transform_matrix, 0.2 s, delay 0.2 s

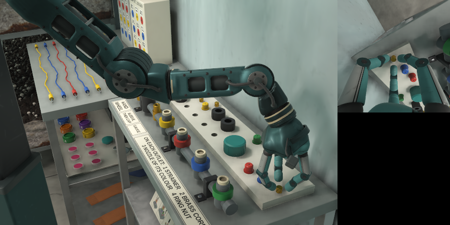R 143 -562 911, 0 0 -100, 32 95 0, 23, tips 0 -20 152, 17 10 152, -17 10 152. Base. Camera -560 -566 1468, 82 30 -48, 32 -95 -5
matrix: -0.948 0.319 0.000 0.143 0.319 0.948 0.000 -0.562 0.000 0.000 -1.000 0.911; gripper: 0.023; thumb: 0.000 -0.020 0.152; index: 0.017 0.010 0.152; middle: -0.017 0.010 0.152
base: 0.000 0.000 0.000

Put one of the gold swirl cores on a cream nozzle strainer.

matrix: -0.948 0.319 -0.001 0.143 0.319 0.948 -0.002 -0.562 0.000 -0.002 -1.000 0.900; thumb: 0.000 -0.019 0.152; index: 0.018 0.010 0.152; middle: -0.018 0.010 0.152
base: 0.000 0.000 0.001
